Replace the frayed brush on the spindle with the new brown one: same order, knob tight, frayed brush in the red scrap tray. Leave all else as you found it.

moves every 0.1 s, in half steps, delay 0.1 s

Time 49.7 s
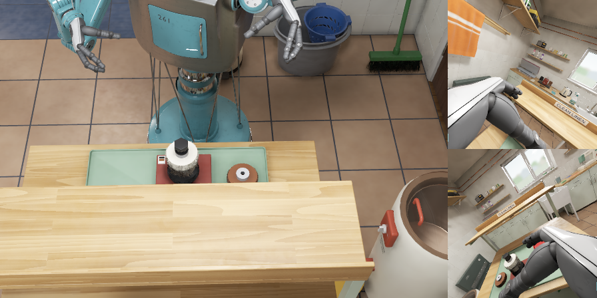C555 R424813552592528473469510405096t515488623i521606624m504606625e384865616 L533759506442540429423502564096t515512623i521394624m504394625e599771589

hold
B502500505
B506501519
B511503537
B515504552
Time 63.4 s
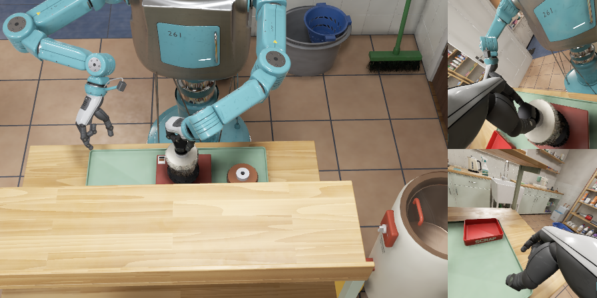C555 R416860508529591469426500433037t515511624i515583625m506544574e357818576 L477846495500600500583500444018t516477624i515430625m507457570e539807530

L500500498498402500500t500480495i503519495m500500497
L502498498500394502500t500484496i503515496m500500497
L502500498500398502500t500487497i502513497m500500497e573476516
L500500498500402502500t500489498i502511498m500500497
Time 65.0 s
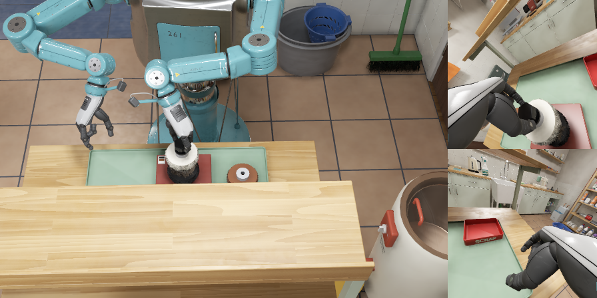C555 R416860508529591469426500433037t515511624i515583625m506544574e357819576 L477846494500600501434499576021t515478624i515429626m507455563e531792531

L502502500500470500500t500501500i500498500
L500500500500524500500t501503500i500497500e518488497
L500498500500568500500t501507500i500494500m500501505e559470495
L500498500500596500500i500495500m500501506
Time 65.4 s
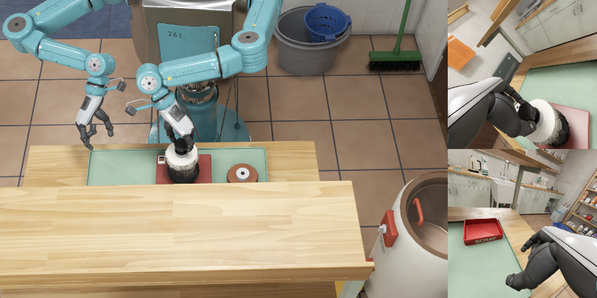C555 R416860508529591469426500433037t515511624i515583625m506544574e357819576 L476846494500600500422500562026t515481624i515425626m507455563e524792532

L500500500500612500500t500503500i500497500m500500506
L500502500502616500500m500500506
L502500500502614500500m500500505
L500500500500614502500m500501504
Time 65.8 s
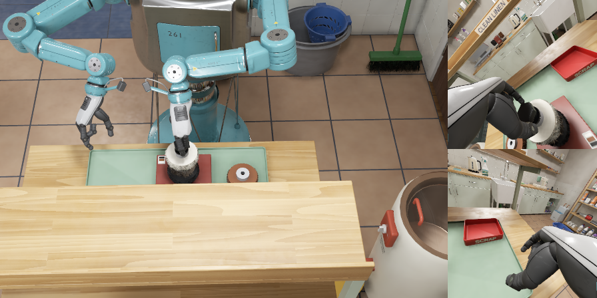C555 R416860508529591469426500433037t515511624i515583625m506544574e357819576 L477846494501600500490500599032t515485624i515421626m507456571e543788531

L500500500500610502500
L500500500500604502500e569518514
L500500498502598502500
L500500498502594502500
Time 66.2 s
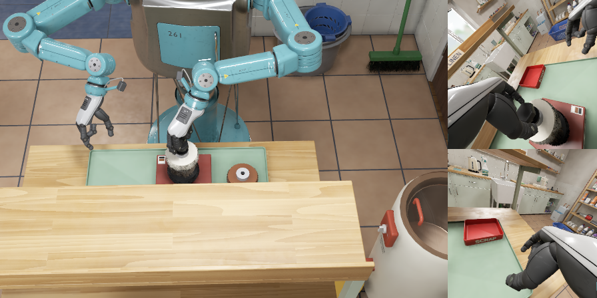C555 R416860508529591469426500433037t515511624i515583625m506544574e357819576 L477846495501600500563500578031t515485624i515421626m507457574e561792533

L500500496500590500500
L500500498498590500500m500500501
L500500500500592500500e469560487
L500500500500596500500e443566483
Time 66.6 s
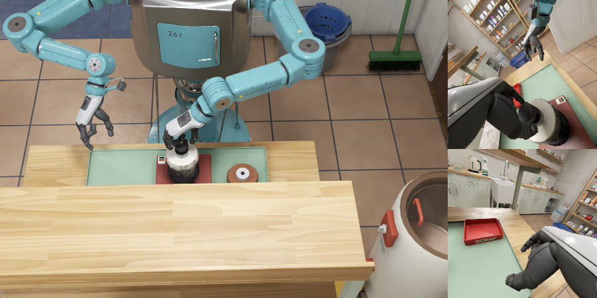C555 R416860508529591469426500433037t515511624i515583625m506544574e357819576 L477846494500600500597500524031t515485624i515421626m507457574e563799533

L500502498500604500500
L500500500500604500500t500495500i500505500
L498500502500588500500
L500500502498552500500t500495500i500506500
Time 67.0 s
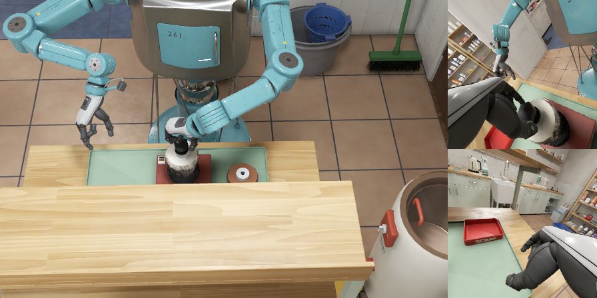C555 R416860508529591469426500433037t515511624i515583625m506544574e357819576 L477846494499600501589501454028t515483624i515423626m507457574e548808530

L500500500498500498500t500496500i500506500
L502500498498450498500t500499500i500502500
L502500498498412498500t500493499i500507499m500500499e598502510
L502500498500396500500t502485497i502515496m500500497
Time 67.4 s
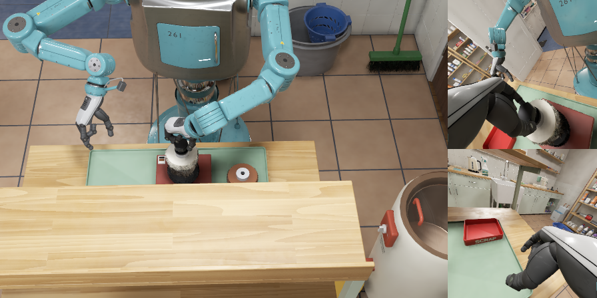C555 R416860508529591469426500433037t515511624i515583625m506544574e357819576 L477846494500600500593500463023t515480625i515427626m507457574e545808530

L502500500500396502500t502479494i503523493
L500500500500400502500t502480495m500500497
L500500500500402502500t502479494i502523493m500500497e539462511
L500498502500402502500t502479495m500500497e516468505
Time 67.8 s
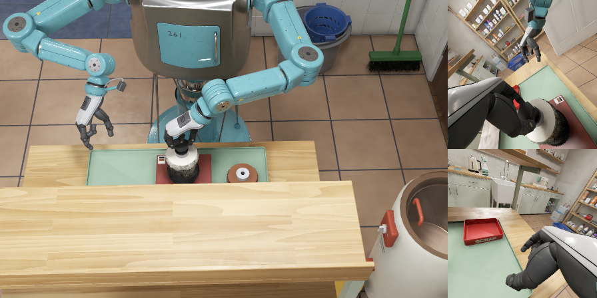C555 R416860508529591469426500433037t515511624i515583625m506544574e357818576 L477846494501600500594499534020t515478624i516429625m507457571e562806533

L500498502500400500500m500500497
L500500500500396500500m500500497
L500500500498390500500
L500498500498386500500m500500497
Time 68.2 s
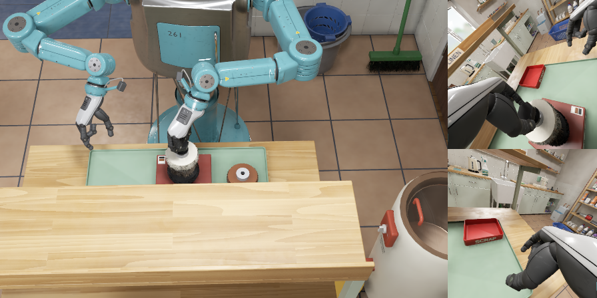C555 R416860508529591469426500433037t515511624i515583625m506544574e357818576 L477846494500600501547499588020t515477624i514429625m507457567e561800533

L500498500498384500500e409482487
L500500500500384500500
L500500500500384498500t501488497i502513497e392476499
L500500502500386498500t500499500i500501500m500500501e389452511
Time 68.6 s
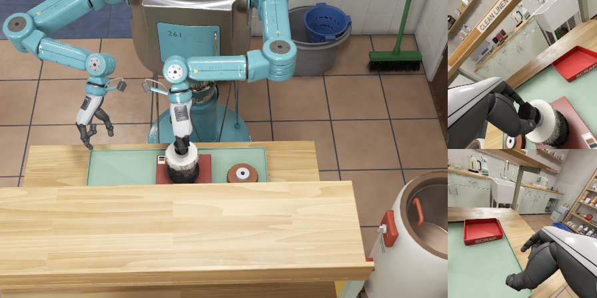C555 R416860508528591469426500433037t515511624i515583625m506544574e357818576 L477846494499600501466499594020t515478624i514429625m507457565e544797530

L500498500498396498500t500501500i500499500e400458518
L500498500498414498500t500501500i500499500
L500500500500454500500t500501500i500498500
L500500500500508500500t501502500i500498500
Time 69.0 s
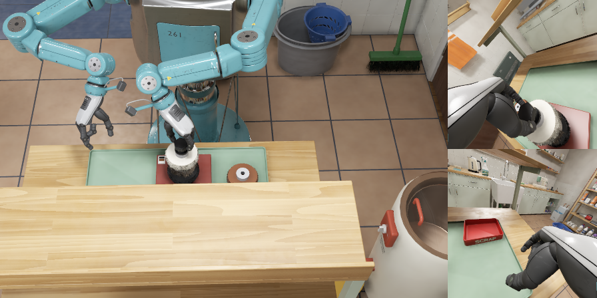C555 R416860508529591469426500433037t515511624i515583625m506544574e357818576 L477846494500600500415500552024t515480624i514427625m507457566e524791533

L500500500500554500500t501506500i500494500m500500503e544474496
L502500500500590500500m500500506
L502500500500608500500t500503500i501497500m500500506
L500500500500614500500m499500505
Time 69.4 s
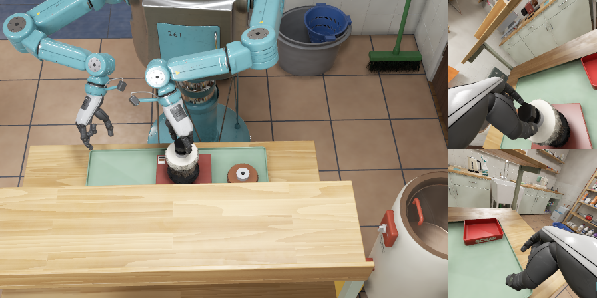C555 R416860508529591469426500433037t515511624i515583625m506544574e357819576 L477846494500600500445500584031t516485624i514421625m507457570e531788532

L500500502500614500500
L500500502502614500500m500500502
L500498500502612502500
L500500498500606502500e577518514
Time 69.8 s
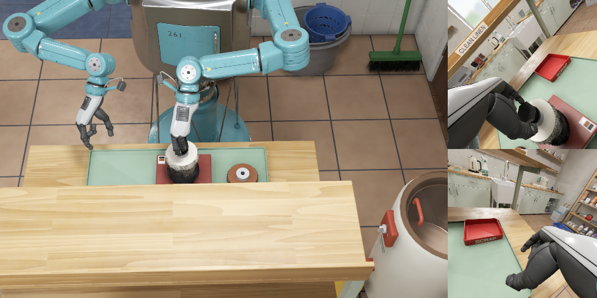C555 R416860508529591469426500433037t515511624i515583625m506544574e357819576 L477846495501600500525500597031t515485624i515421625m506457574e552789532

L500500498500600502500
L500500498502594502500
L500500498502590502500
L500500498500590500500
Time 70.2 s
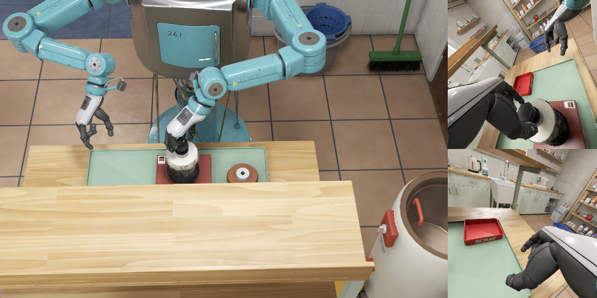C555 R416860508529591469426500433037t515511624i515583625m506544574e357818576 L477846495500600500582500557031t515485624i515421625m507457574e564794534

L500500498498592500500e475556488
L498500500498594500500e451568484
L500502500500602500500
L500502500500608500500t500497500i500503500
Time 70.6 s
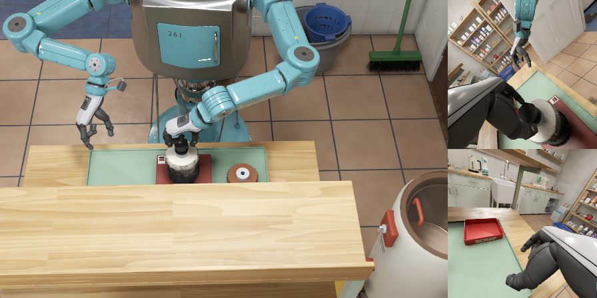C555 R416860508529591469426500433037t515511624i515583625m506544574e357819576 L477845494500600500600500495031t515485624i515421625m507457574e559805532

L500500502500594500500t500495500i500505500
L498500502500570500500i500505500
L500500500498538498500t500496500i500505500
L500500500498514498500t500496500i500505500
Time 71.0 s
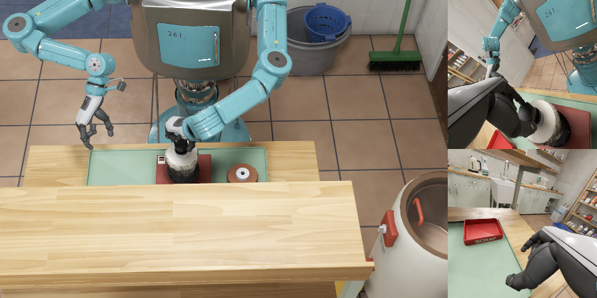C555 R416860508529591469426500433037t515511624i515583625m506544574e357819576 L476846494499600501579501439025t516481624i515426625m507457574e540807530

Li500505500
Li500503500
Lt500489498i501511498m500500498
L500500498500486500500t501481496i502519495m500500497
L502500498500464500500t502478494i503521493m500500497
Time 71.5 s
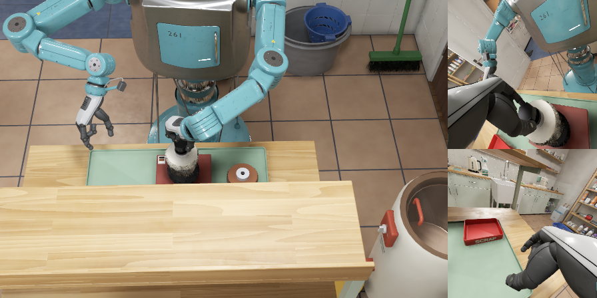C555 R416860508529591469426500433037t515511624i515583625m506544574e357819576 L476846495500600500578500437021t516479624i515429626m507457574e537806530

L502500498498434500500t502477494i503523493m500500497e584508503
L502500498498406500500m500500497
L502500500500394500500t501478494m500500497
L502500500502396502500m500500497e577478516
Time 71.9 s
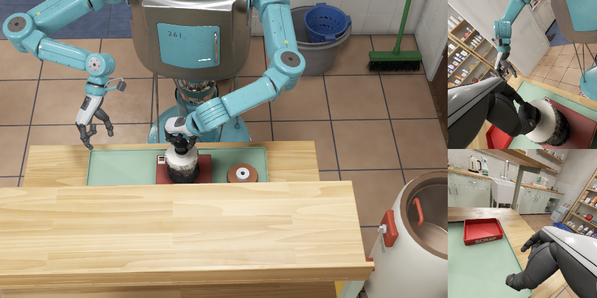C555 R416860508529591469426500433037t515511624i515583625m506544574e357819576 L476846494501600499597499475019t516477624i515430625m507457570e552808530

L500500500500402502500
L502500500500404502500t502479495i503522494m500500497
L502500500500404502500e508476503
L500500500500400500500t502481495i503521494m500500497
